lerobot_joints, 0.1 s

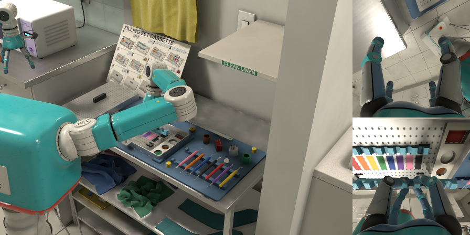R joints 93 77 -81 102 -66 92 17, 434 -325 835, -24 6 -97, -87 -45 19, 17, tips 0 -14 122, 15 0 122, 0 16 122, -16 0 122. L joints 100 69 -50 106 -65 114 -22, 410 249 1010, 0 0 -100, 0 -100 0, 126, tips 0 73 123, 73 0 123, 0 -73 123, -73 0 123. Torso joints 267. Base. Camera -861 -921 1789, 78 29 -55, 35 -94 0
{"right_j1.pos": 93.4, "right_j2.pos": 77.4, "right_j3.pos": -81.3, "right_j4.pos": 102.4, "right_j5.pos": -66.5, "right_j6.pos": 91.7, "right_j7.pos": 17.4, "right_grip.pos": 13, "right_thumb_x.pos": 0.0, "right_thumb_y.pos": -14.1, "right_thumb_z.pos": 121.6, "right_index_x.pos": 14.7, "right_index_y.pos": 0.0, "right_index_z.pos": 121.9, "right_middle_x.pos": 0.0, "right_middle_y.pos": 16.1, "right_middle_z.pos": 122.0, "right_ring_x.pos": -16.0, "right_ring_y.pos": 0.0, "right_ring_z.pos": 121.9, "left_j1.pos": 100.3, "left_j2.pos": 68.7, "left_j3.pos": -50.5, "left_j4.pos": 106.3, "left_j5.pos": -65.1, "left_j6.pos": 113.7, "left_j7.pos": -21.9, "left_grip.pos": 100, "left_thumb_x.pos": 0.0, "left_thumb_y.pos": 72.7, "left_thumb_z.pos": 123.1, "left_index_x.pos": 72.8, "left_index_y.pos": 0.0, "left_index_z.pos": 123.1, "left_middle_x.pos": 0.0, "left_middle_y.pos": -72.8, "left_middle_z.pos": 123.1, "left_ring_x.pos": -72.8, "left_ring_y.pos": 0.0, "left_ring_z.pos": 123.1, "t1.pos": 266.8, "forward.pos": 0.0, "left.pos": 0.0, "turn_left.pos": 0.0}

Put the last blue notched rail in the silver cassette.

{"right_j1.pos": 92.9, "right_j2.pos": 72.8, "right_j3.pos": -80.9, "right_j4.pos": 104.9, "right_j5.pos": -65.4, "right_j6.pos": 89.7, "right_j7.pos": 24.2, "right_grip.pos": 2, "right_thumb_x.pos": 0.0, "right_thumb_y.pos": 3.5, "right_thumb_z.pos": 110.4, "right_index_x.pos": -12.4, "right_index_y.pos": 0.0, "right_index_z.pos": 102.7, "right_middle_x.pos": 0.0, "right_middle_y.pos": -12.0, "right_middle_z.pos": 102.7, "right_ring_x.pos": 12.1, "right_ring_y.pos": 0.0, "right_ring_z.pos": 102.7, "left_j1.pos": 100.3, "left_j2.pos": 68.7, "left_j3.pos": -50.5, "left_j4.pos": 106.3, "left_j5.pos": -65.1, "left_j6.pos": 113.7, "left_j7.pos": -21.9, "left_grip.pos": 100, "left_thumb_x.pos": 0.0, "left_thumb_y.pos": 72.7, "left_thumb_z.pos": 123.1, "left_index_x.pos": 72.8, "left_index_y.pos": 0.0, "left_index_z.pos": 123.1, "left_middle_x.pos": 0.0, "left_middle_y.pos": -72.8, "left_middle_z.pos": 123.1, "left_ring_x.pos": -72.8, "left_ring_y.pos": 0.0, "left_ring_z.pos": 123.1, "t1.pos": 266.8, "forward.pos": 0.0, "left.pos": 0.0, "turn_left.pos": 0.0}
